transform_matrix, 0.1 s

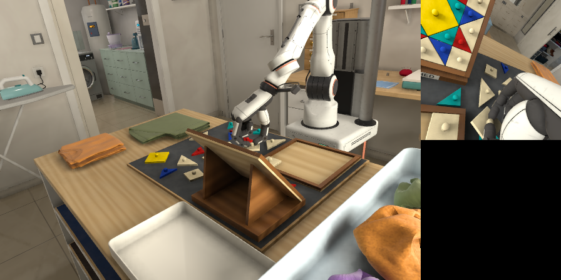R 593 83 58, 1 1 -100, 91 -41 1, 0, tips 24 50 154, 26 80 157, 9 62 94, -14 59 84, -30 58 76. Base. Camera 1251 775 510, -53 -75 -40, -79 61 -10
matrix: 0.409 0.913 0.010 0.593 0.913 -0.409 0.009 0.083 0.013 0.006 -1.000 0.058; gripper: 0.000; thumb: 0.024 0.050 0.154; index: 0.026 0.080 0.157; middle: 0.009 0.062 0.094; ring: -0.014 0.059 0.084; little: -0.030 0.058 0.076
base: 0.000 0.000 0.000

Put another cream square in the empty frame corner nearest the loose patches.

matrix: 0.539 0.842 -0.006 0.553 0.842 -0.539 0.002 0.093 -0.002 -0.006 -1.000 0.057; thumb: 0.024 0.053 0.153; index: 0.026 0.077 0.155; middle: 0.009 0.062 0.095
